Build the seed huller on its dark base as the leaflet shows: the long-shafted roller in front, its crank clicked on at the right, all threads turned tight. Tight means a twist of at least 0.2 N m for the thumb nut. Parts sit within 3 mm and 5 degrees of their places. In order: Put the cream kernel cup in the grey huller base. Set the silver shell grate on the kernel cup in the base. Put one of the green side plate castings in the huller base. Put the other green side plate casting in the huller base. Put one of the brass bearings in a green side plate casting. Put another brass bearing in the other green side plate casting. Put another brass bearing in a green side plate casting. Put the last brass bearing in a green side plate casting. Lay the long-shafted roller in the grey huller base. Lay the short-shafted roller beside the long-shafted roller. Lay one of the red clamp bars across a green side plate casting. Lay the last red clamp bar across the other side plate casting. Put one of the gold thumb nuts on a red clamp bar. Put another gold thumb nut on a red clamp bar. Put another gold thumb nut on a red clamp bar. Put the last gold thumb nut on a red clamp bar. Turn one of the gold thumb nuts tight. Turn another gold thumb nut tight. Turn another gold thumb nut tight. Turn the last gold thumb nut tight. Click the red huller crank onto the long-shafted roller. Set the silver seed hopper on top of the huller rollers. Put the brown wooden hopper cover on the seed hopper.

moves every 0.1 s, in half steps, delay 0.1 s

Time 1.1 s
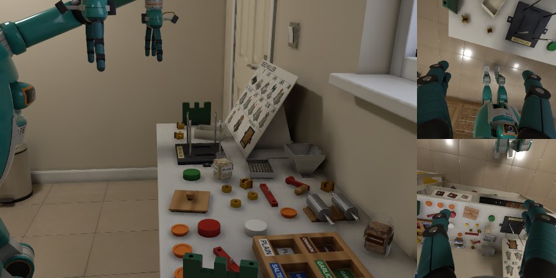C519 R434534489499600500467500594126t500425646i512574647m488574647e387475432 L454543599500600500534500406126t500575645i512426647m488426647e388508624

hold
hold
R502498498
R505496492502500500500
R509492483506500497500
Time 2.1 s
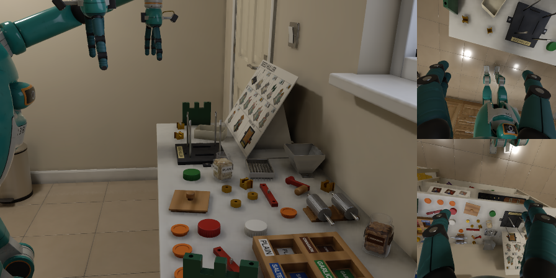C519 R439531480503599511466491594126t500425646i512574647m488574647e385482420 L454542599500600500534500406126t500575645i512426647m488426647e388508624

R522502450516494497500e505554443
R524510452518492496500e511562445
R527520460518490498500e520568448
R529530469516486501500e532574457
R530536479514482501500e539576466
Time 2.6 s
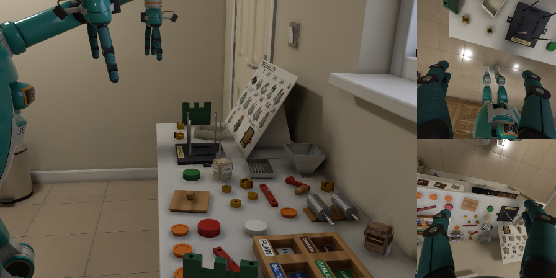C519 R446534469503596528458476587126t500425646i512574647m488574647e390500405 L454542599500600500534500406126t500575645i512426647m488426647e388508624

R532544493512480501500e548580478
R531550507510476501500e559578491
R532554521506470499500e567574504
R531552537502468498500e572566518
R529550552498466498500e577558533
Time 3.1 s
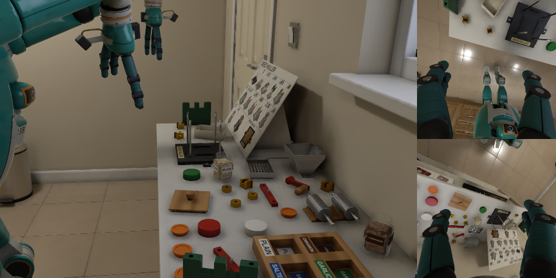C519 R454548472495593536438469572126t500425646i512574647m488574647e407520404 L454543599500600500534500406126t500575645i512426647m488426647e388508624

R524544562496464496500e576546545
R520540568492462495500e573536552
R516532573489462493500e568520560
R511526575487462491500e562510565
R508518574485462489500e556502569
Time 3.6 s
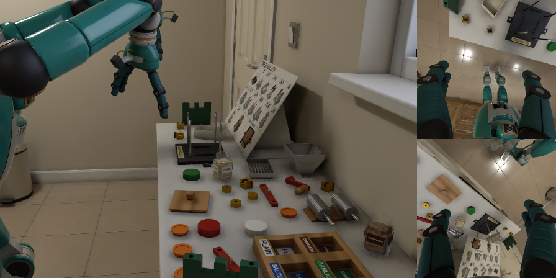C519 R459557491488596525415478547126t500425646i512574647m488574647e426528419 L454542599500600500534500406126t500575645i512426647m488426647e387507624

R506516568483466489500e550498570
R503506562485470487500e540488565
R501506556485472487500e531486557
R500500548485474487500e525482554
R500498540487480489500e518484545
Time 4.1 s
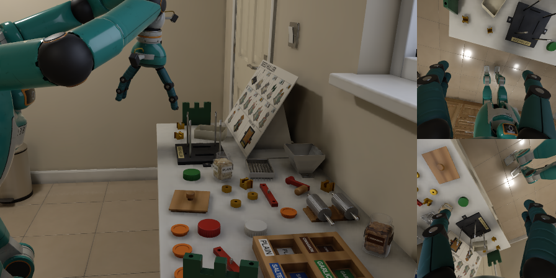C519 R460560506495600507403493522126t500425646i512574647m488574647e437526437 L454542599500600500534500406126t500575645i512426647m488426647e388508624

R499498532489484491500e513486537
R500500522491488493500e508490525
R499500514495492494500
R499498508
hold
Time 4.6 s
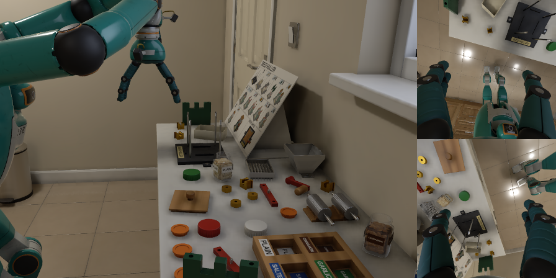C519 R460560512500600500401500513126t500425646i512574647m488574647e439523443 L454542599500600500534500406126t500575645i512426647m488426647e388508624

hold
hold
B502498501
B509494504
B519488507
B530481511
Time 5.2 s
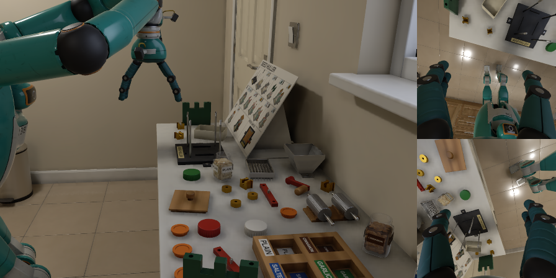C519 R463559512501600500401501512126t500425646i512574647m488574647e444523444 L456542599500600500535500406126t500575645i512426647m488426647e391508624

B538475514
B545471517
B549469519
B551467519
B551467519
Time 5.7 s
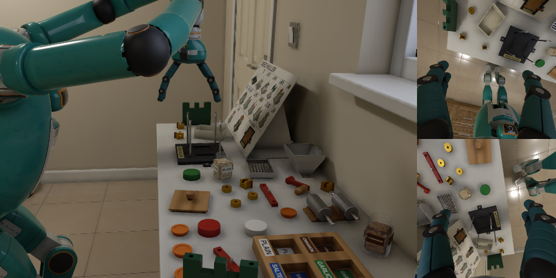C519 R496560515500600500400500505126t500425646i512574647m488574647e477523445 L483542601500600500541500409126t500575645i512426647m488426647e412508621

B550468519
B546471518
B540475515
B532479512
B523485509
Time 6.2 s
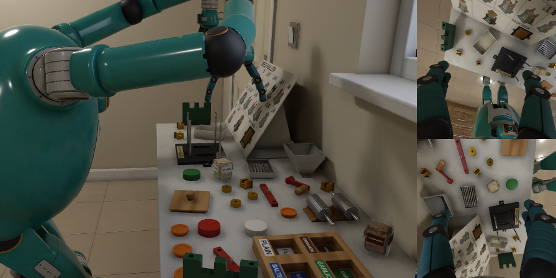C519 R521560519500600500400500499126t500425646i512574647m488574647e509523448 L503543604500600500546500411126t500575645i512426647m488426647e433508620

R496498498 B513492506
hold
hold
hold
hold
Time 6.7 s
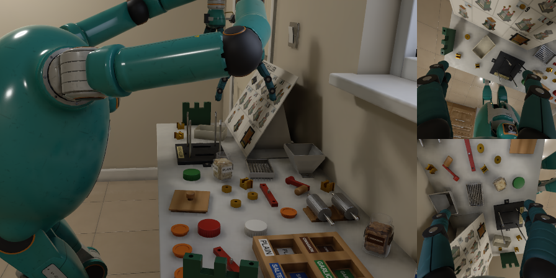C519 R524559520500600500400500498126t500425646i512574647m488574647e513523449 L504542605500600500547500412126t500575645i512426647m488426647e436508620

hold
hold
hold
L498520500500508500500t500497500i500503500m500503500e493500507
L500546502500518500500t500489500i500511500m500511500e487508515
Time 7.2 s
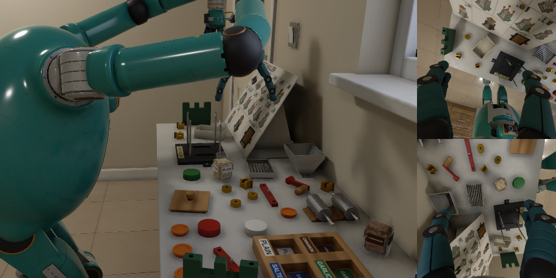C519 R524560520500600500400500498126t500425646i512574647m488574647e513523449 L505544605500600500545500411126t500574646i512427647m488427647e436508621

L499576506500528500500t500488500i500512500m500512500e490528525
L499600508500536500500t500490500i500511500m500511500e489546531
L497612508500542500500t500493500i500510500m500510500
L497614508500544500500t500494500i500504500m500504500
L497618506500546500500t500494500i500504500m500504500
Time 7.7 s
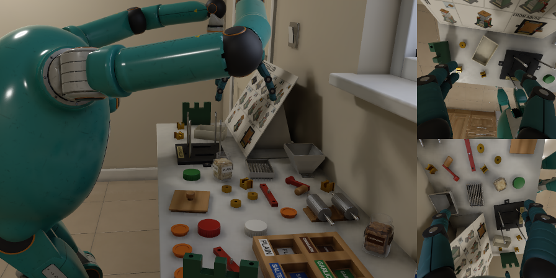C519 R524560520500600500400500498126t500425646i512574647m488574647e514523449 L504571607499600501512501401098t500559646i512443647m488443647e433520628

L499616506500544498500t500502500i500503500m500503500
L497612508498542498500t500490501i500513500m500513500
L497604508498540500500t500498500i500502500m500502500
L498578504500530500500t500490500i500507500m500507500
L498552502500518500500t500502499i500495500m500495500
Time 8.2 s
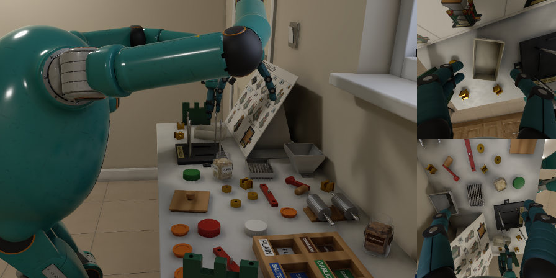C519 R524560520500600500400500498126t500425646i512574647m488574647e513523449 L503599609500600500475500403084t500552646i512450647m488450647e433534631

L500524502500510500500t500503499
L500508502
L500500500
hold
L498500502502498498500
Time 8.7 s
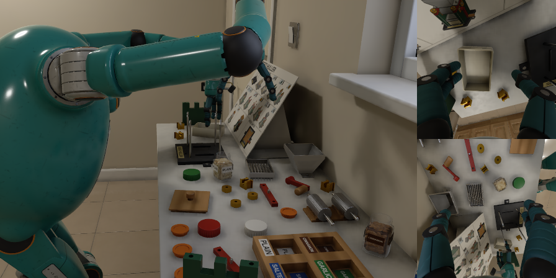C519 R524560520500600500400500498126t500425646i512574647m488574647e513523449 L503602609499600500471500404091t500555646i512447647m488447647e433536631

L493498513506498497500
L486498521510500497500
L484498525510500497500
L486498523508500497500
L491498515506500497500
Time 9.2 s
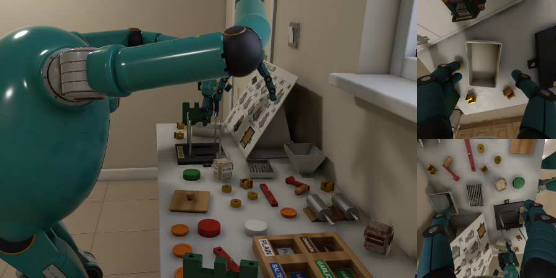C519 R524560520500600500400500498126t500425646i512574647m488574647e513523449 L500602614502600507471507405091t500555646i512447647m488447647e429534634

hold
hold
hold
L502512500500500502500
L502526500
L502538502
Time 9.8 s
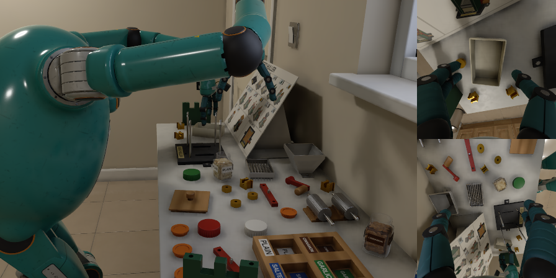C519 R524560520500600500400500498126t500425646i512574647m488574647e513523449 L500603615502600508471508405091t500555646i512447647m488447647e429535634

L502542504t500495500i500503500m500503500
L500538504i500504500m500504500
L500528502t500492500i500508500m500508500
Lt500490500i500511500m500511500
L500504500i500511500m500511500
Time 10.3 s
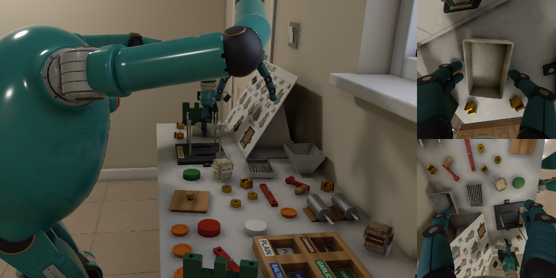C519 R524560520500600500400500498126t500425646i512574647m488574647e513523449 L500612615502600508471508405079t500548646i512452647m488452647e430540634

Lt500494500i500510500m500510500
Lt500506500i500500499m500500499
Lt500492500i500508499m500508499
Lt500477497i500517498m500516498
Lt500467493i500524496m500524496
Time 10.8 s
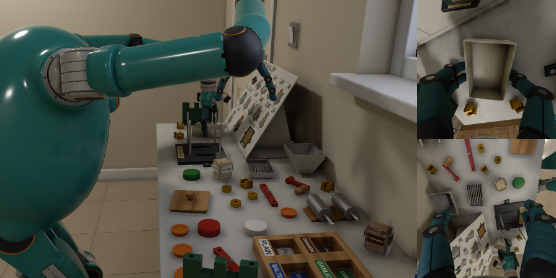C519 R524560520500600500400500498126t500425646i512574647m488574647e513523449 L500612615502600508471508405068t500545646i512460646m488460646e430540634

R500504500t500504500i500496500m500496500 L500498500t500469493
R506520503t500512500i500488500m500488500e500500500 L500478498t500465491i500528494m500528494
R515542507e500500498 L500452496500498500500
R523572512t500510499i500490499m500490499e502514502 L500420496500496500500
R529598515t500507500i500491500m500491500e507536507 L499398492500492502500t500466491
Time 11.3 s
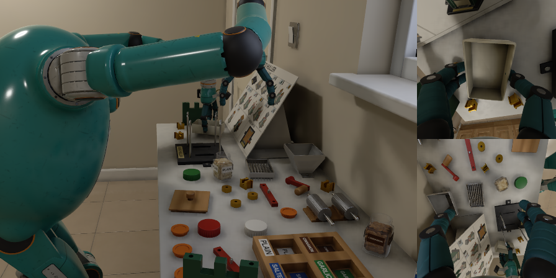C519 R526566521500600500400500499108t500436646i512562647m488562647e514525449 L500605615502600508472508404065t500543645i512460646m488460646e429535634

R534610517t500506500i500496500m500496500e509550513 L500398482500488502500
R536616517t500503500i500499500m500499500 L497416464498484502500
R534610517500500500500t500503501i500493500m500493500 L496426434498482500500
R531600515t500498500i500497500m500497500 L494436404500480500500
R523578510t500501500 L492450388502482500500
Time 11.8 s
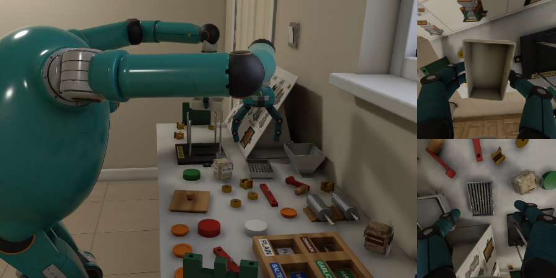C519 R535596526499600500400499498093t500443646i512554647m488554647e516539454 L500581604501600508486508401065t500543645i512460646m488460646e432524630

R515550507t500515500i500490500m500490500 L492460384500482500500
R508526503500498500500t500503500i500501500m500501500 L491464380500482500500
R502508502t500499499 L491470380500480502500
Rt500494499 L492478390498482500500
L494492406498484500500
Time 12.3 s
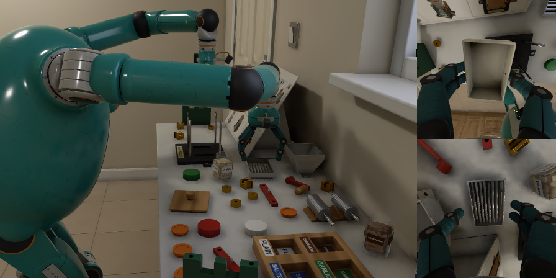C519 R538605527499600500400499498088t500447646i512552647m488552647e516542456 L497571572499600509503509400065t500543645i512460646m488460646e444518616

L495514440500486500500
L498540474500490500500
L499574494
L502602500498498500500
L500616500
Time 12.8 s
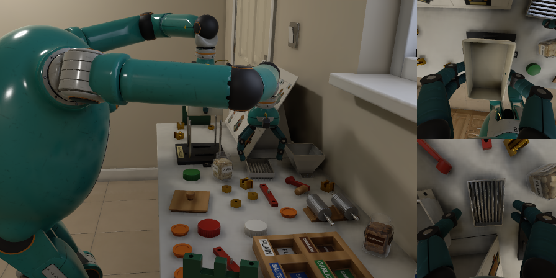C519 R538605527499600500400499498091t500445645i512554647m488554647e516542456 L496582561498600508512508401065t500543645i512460646m488460646e448525612

L500610500
L500586500
L500558500e502524498
L500526500
hold
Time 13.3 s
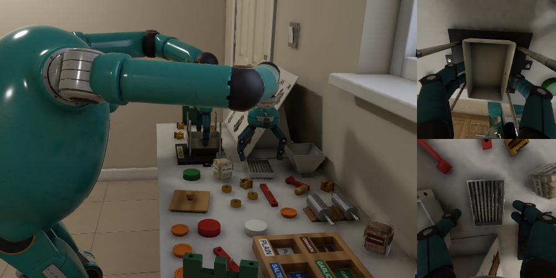C519 R538605527499600500400499498091t500445645i512554647m488554647e516542456 L496605561498600508513508401065t500543645i512460646m488460646e449535612

L500502500
hold
hold
L498502502502500500500
L496506504502500502500
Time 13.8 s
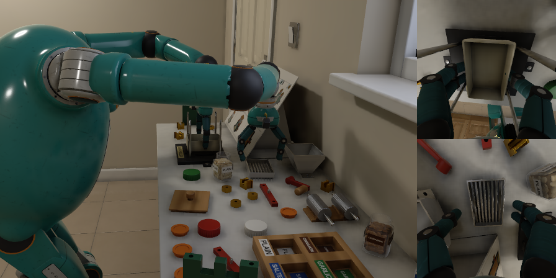C519 R538605527499600500400499498091t500445645i512554647m488554647e516542456 L496606561498600508513508401065t500543645i512460646m488460646e449535612

L498508504502500502500
L500510502
L500508500
L500508500
L500508500
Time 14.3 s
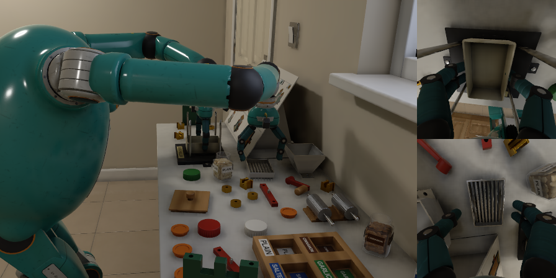C519 R538605527499600500400499498091t500445645i512554647m488554647e516542456 L496608562497600509513509401065t500543645i512460646m488460646e449537612

L500510500
L500508500
hold
L500500500
hold
hold
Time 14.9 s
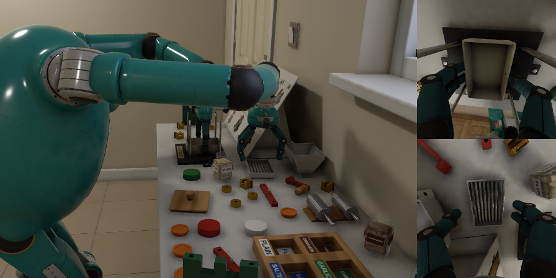C519 R538605527499600500400499498091t500445645i512554647m488554647e516542456 L496609562498600509513509401065t500543645i512460646m488460646e449537612

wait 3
R500520502
R498538504t500505500i500497500m500497500
R498544502i500496500m500496500
R500538502t500508500i500492500m500492500 Lt500474495i500522496m500522496
R500524500t500510500i500489500m500489500 Lt500491499i500508499m500508499
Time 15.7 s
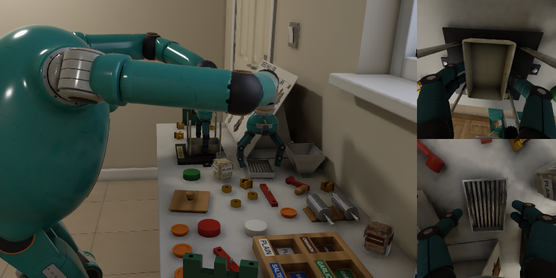C519 R538613527499600500400499498084t500449645i512551647m488551647e516546457 L496609562498600509513509401065t500543645i512460646m488460646e449537612

Ri500489500m500489500 Lt500501500i500499500m500499500
Rt500506500i500490500m500490500 Lt500502500i500498500m500498500
Rt500494500i500500499m500500499 Lt500502500i500497500m500497500
Rt500507500i500492499m500492499 Lt500503500i500496500m500496500
Rt500522497i500484498m500484498 Lt500507500i500492500m500492500
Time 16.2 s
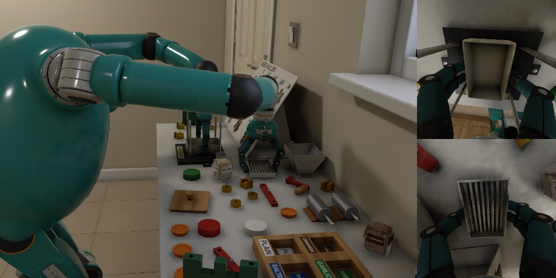C519 R538615527499600500400499498070t500453646i512541647m488541647e516547457 L496609562498600509513509401072t500546645i512457647m488457646e449537612

Rt500532493i500475495m500475495 Lt500505500
Lt500502500i500496500
Rt500534492i500471494m500471494
R500496500 L500496500
R500474500 L500480498
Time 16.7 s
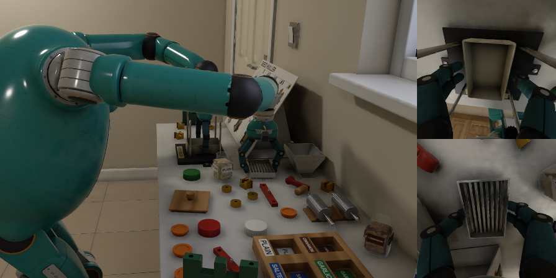C519 R538615527499600500400499498065t500457645i512539646m488539646e516547457 L496609562498600509513509401083t500551645i512451647m488450647e449537612

R500446500500496500500 L500464500
R500414500500478500500 L497462514
R496394502500458500500 L495468537t500494500i500504500m500504500
R481396516500444500500 L494472573498498500500t500486500i500512500m500512500
R461414534500434500500 L491474601496498500500i500512500m500512500
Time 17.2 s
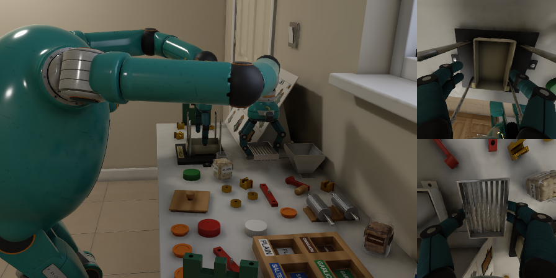C519 R537595528499600500403499476065t500457645i512539646m488539646e516537457 L496601567498600509513509401078t500548645i512453647m488452647e445532618

R436432554500426500500 L486478618496498500500i500512500m500512500
R418440569500420500500 L487478624496498498500t500491500i500512500m500512500
R408450576498420500500 L489478623t500489500i500512500m500512500
R405456579500422500500 L489480623498498500500t500496500i500503500m500503500
R403462579500424502500 L489480623498496500500t500486497i500511498m500511498
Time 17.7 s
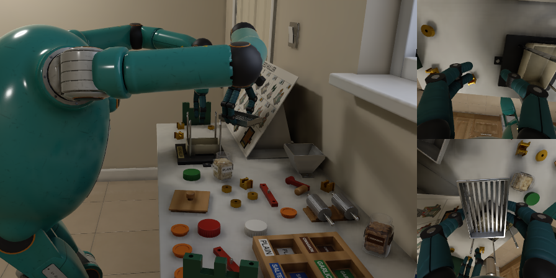C519 R517578544500600499442500418065t500457645i512539646m488539646e516530473 L492595599498600506514506401043t500531645i512471647m488471647e428530634

R404468577500424502500 L489478623496498498500t500498500i500502500m500502500
R421484565500430500500 L487478622496498498500t500487497i500511498m500511498e452484526
R440502549500440500500 L487478624t500503502i500499501m500499501e460486520
R468532527500456502500 L490478617498498498500
R489564509500470502500 L490482609t500506502
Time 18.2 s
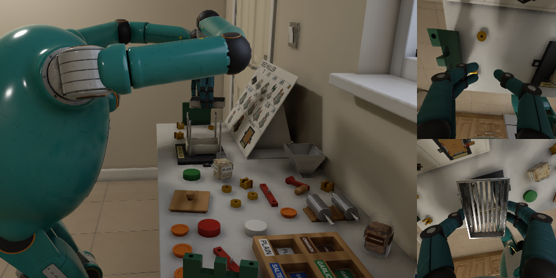C519 R496574561500600499503499400065t500457645i512539646m488539646e512530490 L489589633499600502517502401028t500523645i512478646m488477646e415527641

R500594500500484500500 L491488583498498500500
R502608500 L495492557
R500594500 L498496528i500499500
R500562500
R500530500502500500500 L500498500
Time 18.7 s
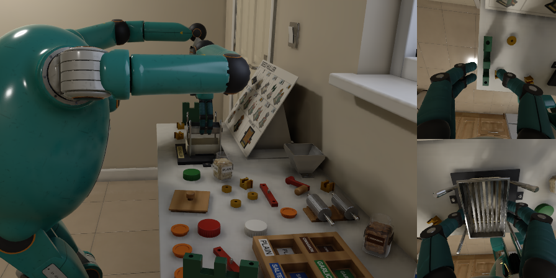C519 R496598562500600499513499401065t500457645i512539646m488539646e512543489 L488586649499600500518500402035t500527646i512475647m488474647e414527642

hold
hold
hold
R500500498
R498506496498500500500
R498510496
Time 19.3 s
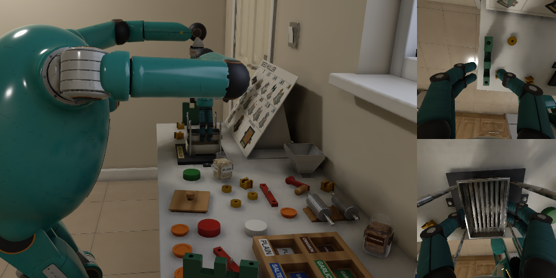C519 R496601561500600500513500401065t500457645i512539646m488539646e512544489 L488586649499600501518501402035t500527646i512474647m488474647e414527642

R498510496
R500508498
R500508500
R500508500
R500508500
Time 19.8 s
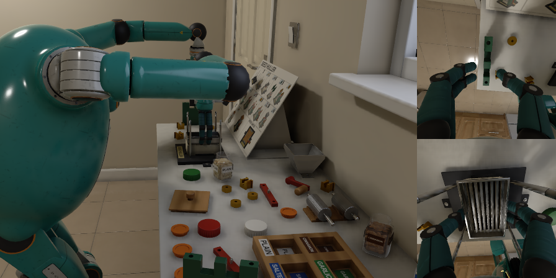C519 R496603561499600499513499401065t500457645i512539646m488539646e512545489 L488586649499600501518501402035t500527646i512474647m488474647e414527642

R500508500
R500508500
hold
R500500500
hold
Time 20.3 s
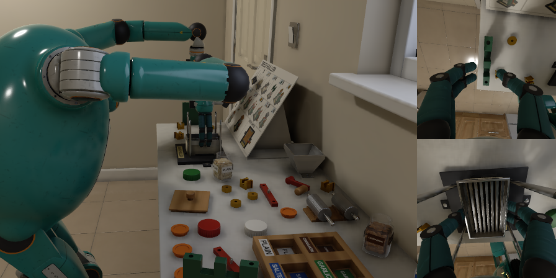C519 R496604561500600499513499401065t500457645i512539646m488539646e512546489 L488586649499600501518501402035t500527646i512474647m488474647e414527642

R500500500
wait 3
Rt500526495i500478496m500478496
Rt500509499i500492499m500492499
Rt500499500i500501500m500501500
R500496500t500498500i500502500m500502500
R500476500t500498500i500503500m500503500
R500452500t500497500i500504500m500504500
R500442498500502500500t500493500i500509500m500509500
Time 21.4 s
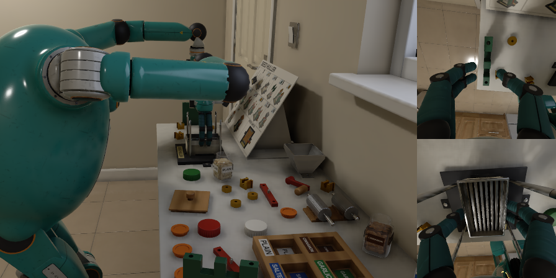C519 R496601561500600499513499401071t500453645i512542646m488542646e512543489 L488586649499600501518501402035t500527646i512474647m488474647e414527642

R501444488t500505500i500495500m500495500
R504456453500504500500t500514500i500488500m500488500
R505472419500504502500t500514500i500488500m500488500
R506482391500506502500t500512500i500488500m500488500
R507484375500506500500t500511500i500490500m500490500
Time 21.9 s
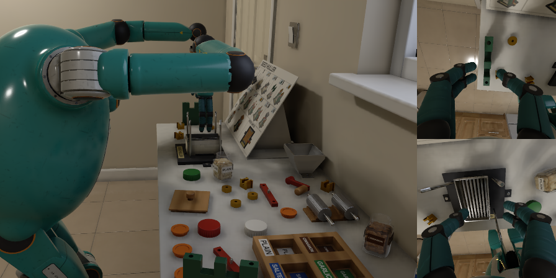C519 R496589548499600499510499401055t500463645i512535647m488535647e516538473 L488586649499600501518501402035t500527646i512474647m488474647e414527642

R507486371498506500500t500507499i500494499m500494499
R507486369498506502500t500502500i500498500m500498500
R507488369498506502500t500506499i500496499m500496499
R506490367498506500500t500516495i500488497m500488497
R506492367498506500500t500504500i500497500m500497500
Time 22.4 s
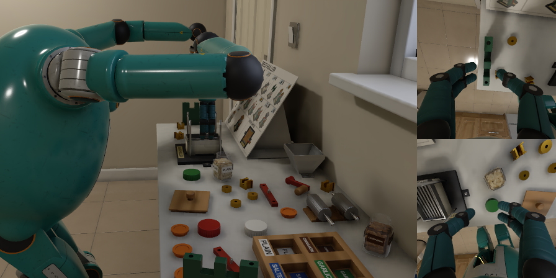C519 R498586513499600499504500400035t500473645i512526646m488526646e511533436 L488586649499600501518501402035t500527646i512474647m488474647e414527642

R507490369500506502500t500510497i500491498m500491498e419446361
R507490369500506502500t500492503i500505502m500505502
R508490369500506500500t500493502
R508492369498506500500
R507492369498506500500
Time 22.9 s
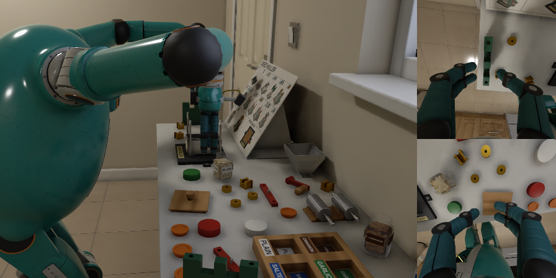C519 R500583477499600500499500400032t500475645i512524646m488524646e482515402 L488586649499600501518501402035t500527646i512474647m488474647e414527642

R506492367498506500500e355426449
R506490367500506500500e363440470
R508492367500506500500e378454483
R506494367498506500500e399468493
R506492367498506500500e415480497
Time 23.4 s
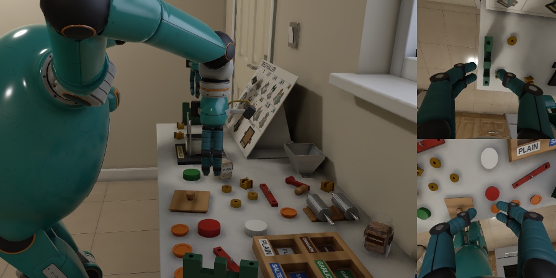C519 R502581442499600500492500400034t500473645i512525647m488525647e447500394 L488586649499600501518501402035t500527646i512474647m488474647e414527642

R507494369500506500500e434488500
R506496367500506500500e450494500
R505496369498506500500e466502499
R504498391498504500500e477528486
R506500411498504500500
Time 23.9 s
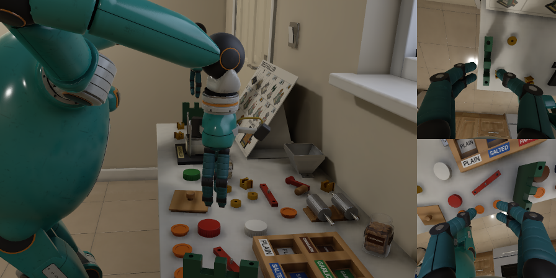C519 R504580407499600501486501401035t500473645i512525647m488525647e433501393 L488586649499600501518501402035t500527646i512474647m488474647e414527642

R505502419498504500500e502500500
R501506422498504500500e509484509
R503512425498504500500
R502524450
R502534480500502500500
